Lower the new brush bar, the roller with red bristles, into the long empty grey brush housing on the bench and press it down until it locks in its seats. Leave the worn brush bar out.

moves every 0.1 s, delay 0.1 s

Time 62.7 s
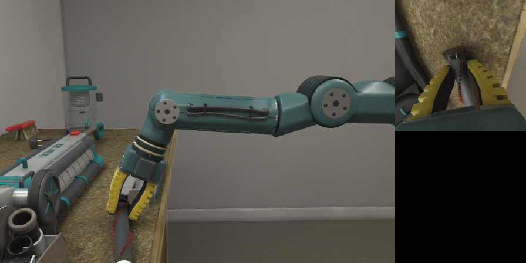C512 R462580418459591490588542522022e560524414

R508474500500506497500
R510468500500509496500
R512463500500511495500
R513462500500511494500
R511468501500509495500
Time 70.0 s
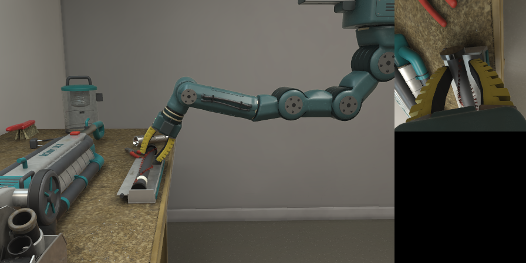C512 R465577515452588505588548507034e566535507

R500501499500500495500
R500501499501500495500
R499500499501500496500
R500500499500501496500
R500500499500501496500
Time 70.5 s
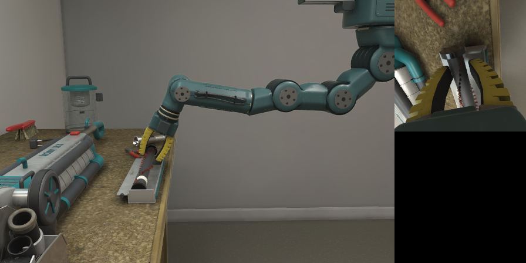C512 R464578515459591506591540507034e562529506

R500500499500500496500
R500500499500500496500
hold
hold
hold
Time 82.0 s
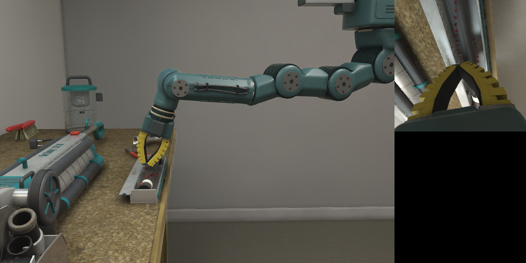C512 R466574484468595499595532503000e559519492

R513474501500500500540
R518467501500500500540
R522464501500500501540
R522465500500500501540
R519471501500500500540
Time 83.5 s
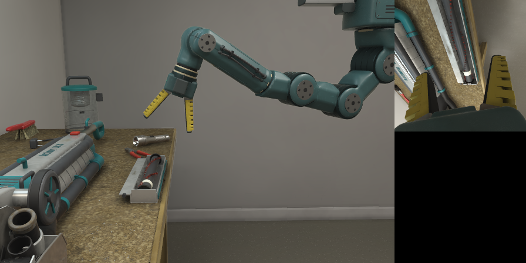C512 R481548484466594499594534502092e568524493

hold
hold
hold
hold
hold
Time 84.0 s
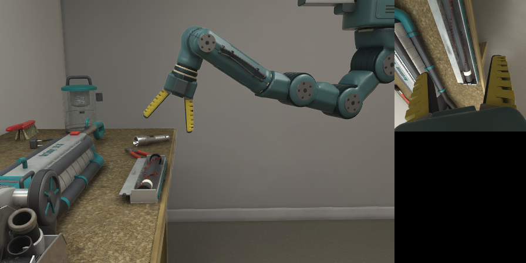C512 R481548484466594499594534502092e567525493

hold
hold
hold
hold
hold
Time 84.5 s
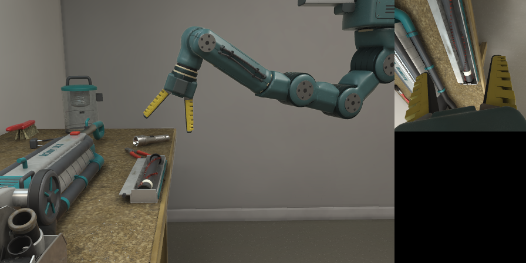C512 R481548484466594499594534502092e567525493

done
